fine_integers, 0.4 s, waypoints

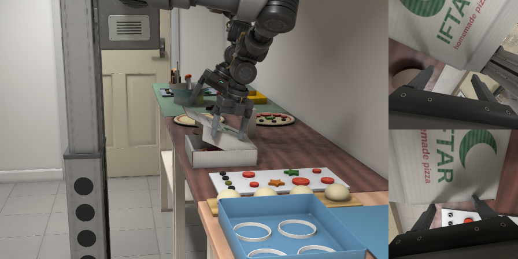R 341 -110 111, -21 7 -98, 94 29 -18, 85. L 282 99 160, -53 -7 -84, -79 -31 52, 90. Base. Camera 111 -1696 539, 8 97 -25, 100 -8 0
34150,-11046,11111,-17516,-23502,1035,8505,28240,9857,15966,22031,-15646,-5798,8991,0,0,0

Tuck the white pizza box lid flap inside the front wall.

34212,-11008,11212,-17315,-23461,1290,8564,26713,9180,15734,21703,-14095,-7126,8991,-14,0,1
